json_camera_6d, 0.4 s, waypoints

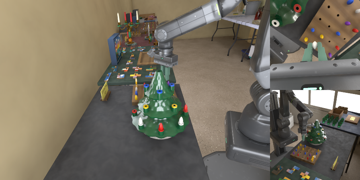R 153 -64 769, 9 86 50, -63 -34 70, 13. Base. Camera 478, -9 -86 -50
{"arm": {"position": [0.153, -0.064, 0.769], "rotation": [-0.769, 0.380, -0.513, -0.633, -0.342, 0.695], "gripper": 0.013}, "base": [0.000, 0.000, 0.000]}

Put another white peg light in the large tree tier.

{"arm": {"position": [0.181, -0.028, 0.684], "rotation": [-0.764, 0.383, -0.519, -0.639, -0.338, 0.691], "gripper": 0.000}, "base": [0.000, 0.000, 0.000]}
